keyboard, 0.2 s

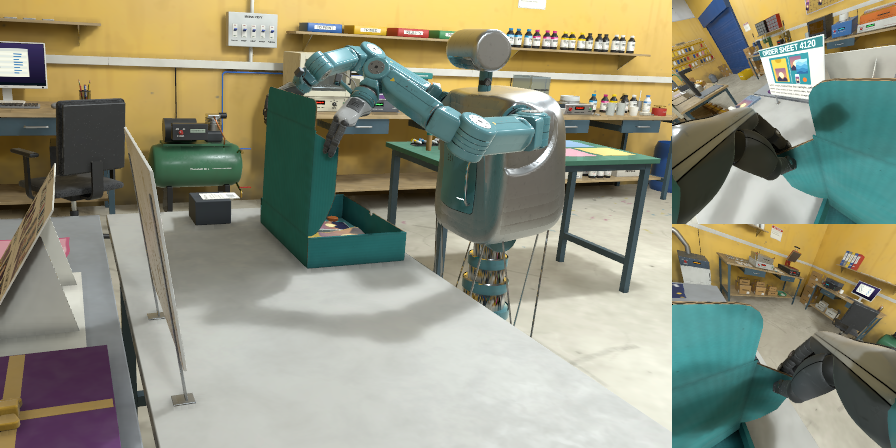R -184 259 2039, -23 92 -30, -82 -2 57, 0, tips 13 41 124, 20 52 125, 3 58 126. L -3 258 1592, -38 92 6, 19 2 98, 0, tips 14 -39 124, 21 -50 125, 5 -56 126. Base. Camera 568, 1 27 96, 100 -5 0

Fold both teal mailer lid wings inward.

R> d4 k1 e4 l1 L> d2 f1 w3 i1 q4 middle 0 1 -1
